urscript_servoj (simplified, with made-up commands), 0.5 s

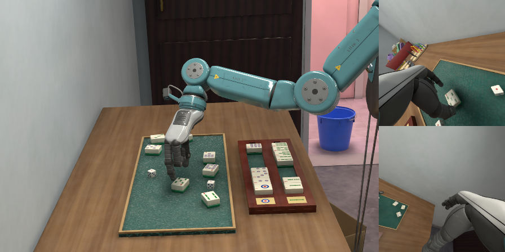R joints 124 -2 -59 66 68 -114 61, 469 24 1391, 0 0 -100, 100 0 0, 96, tips 15 -12 123, 21 106 124, 4 106 125. L joints 38 20 -11 70 -14 -99 85, 526 441 863, 0 0 -100, -2 -100 0, 37, tips 15 -10 124, 16 -82 125, 6 -43 74. Torso joints 358. Base. Camera 33 1584 1424, 35 -87 -35, -93 -36 -5
right: servoj([2.1596, -0.0381, -1.0347, 1.1502, 1.1884, -1.9892, 1.0655])
right: rq_move(0)
right: set_thumb([0.015, -0.012, 0.123])
right: set_index([0.021, 0.106, 0.124])
right: set_middle([0.004, 0.106, 0.125])
left: servoj([0.6594, 0.3531, -0.1847, 1.2286, -0.2480, -1.7326, 1.4815])
left: rq_move(156)
left: set_thumb([0.015, -0.010, 0.124])
left: set_index([0.016, -0.082, 0.125])
left: set_middle([0.006, -0.043, 0.074])
set_torso([0.358])
set_base([0.000, 0.000, 0.0000])

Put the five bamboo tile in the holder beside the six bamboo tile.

left: servoj([0.6497, 0.3329, -0.1934, 1.1370, -0.2663, -1.6470, 1.5220])
left: rq_move(190)
left: set_thumb([0.015, -0.019, 0.124])
left: set_index([0.016, -0.072, 0.125])
set_base([0.000, 0.000, 0.0001])
